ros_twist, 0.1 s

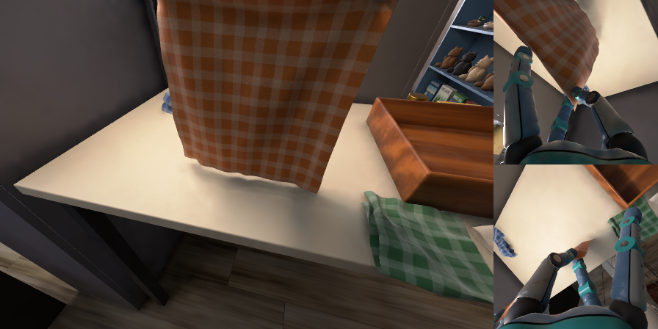R 444 -47 295, 37 0 -93, -93 0 -37, 0, tips 0 -6 125, 83 0 119, 0 2 126, -75 0 122. L 443 206 297, 37 -1 -93, -93 -2 -37, 0, tips 0 1 124, 78 0 121, 0 -6 127, -76 0 122. Base. Head 14 40. Camera 158 21 280, 74 19 -65, 25 -97 0

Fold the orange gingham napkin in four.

right_twist: {linear: {x: 0.041, y: 0.001, z: -0.041}, angular: {x: 0.00, y: 0.00, z: 0.00}}
right_gripper: {position: 0.000}
right_thumb: {thumb_x: 0.000, thumb_y: 0.000, thumb_z: 0.000}
right_index: {index_x: 0.000, index_y: 0.000, index_z: 0.000}
right_middle: {middle_x: 0.000, middle_y: 0.000, middle_z: 0.000}
right_ring: {ring_x: 0.000, ring_y: 0.000, ring_z: 0.000}
left_twist: {linear: {x: 0.040, y: -0.001, z: -0.044}, angular: {x: 0.00, y: 0.00, z: 0.00}}
left_gripper: {position: 0.000}
left_thumb: {thumb_x: 0.000, thumb_y: 0.000, thumb_z: 0.000}
left_index: {index_x: 0.000, index_y: 0.000, index_z: 0.000}
left_middle: {middle_x: 0.000, middle_y: 0.000, middle_z: 0.000}
left_ring: {ring_x: 0.000, ring_y: 0.000, ring_z: 0.000}
cmd_vel: {linear: {x: 0.000, y: 0.000}, angular: {z: 0.00}}
head: {pan: 0.00, tilt: 0.00}
